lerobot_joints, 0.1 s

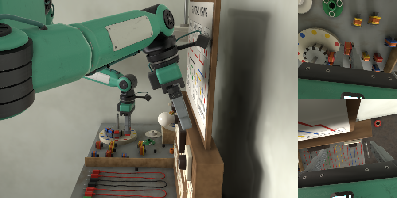R joints 70 54 -73 118 -118 86 -118, 574 -246 410, 35 0 -94, 0 -100 0, 110. L joints -8 49 -16 104 44 -80 13, 394 428 98, 0 -1 -100, -15 -99 1, 17. Torso joints 895. Base. Camera 502 -928 653, -1 96 -30, 100 1 1
{"right_j1.pos": 69.7, "right_j2.pos": 54.1, "right_j3.pos": -73.2, "right_j4.pos": 118.3, "right_j5.pos": -118.3, "right_j6.pos": 85.8, "right_j7.pos": -118.4, "right_grip.pos": 100, "left_j1.pos": -8.4, "left_j2.pos": 48.9, "left_j3.pos": -15.9, "left_j4.pos": 104.0, "left_j5.pos": 44.1, "left_j6.pos": -79.6, "left_j7.pos": 12.6, "left_grip.pos": 16, "t1.pos": 894.9, "forward.pos": 0.0, "left.pos": 0.0, "turn_left.pos": 0.0}

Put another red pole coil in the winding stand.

{"right_j1.pos": 69.6, "right_j2.pos": 54.1, "right_j3.pos": -73.3, "right_j4.pos": 118.2, "right_j5.pos": -118.4, "right_j6.pos": 85.7, "right_j7.pos": -118.4, "right_grip.pos": 100, "left_j1.pos": -14.3, "left_j2.pos": 46.8, "left_j3.pos": -6.7, "left_j4.pos": 103.0, "left_j5.pos": 43.4, "left_j6.pos": -80.3, "left_j7.pos": 28.6, "left_grip.pos": 7, "t1.pos": 895.8, "forward.pos": 0.0, "left.pos": 0.0, "turn_left.pos": 0.0}
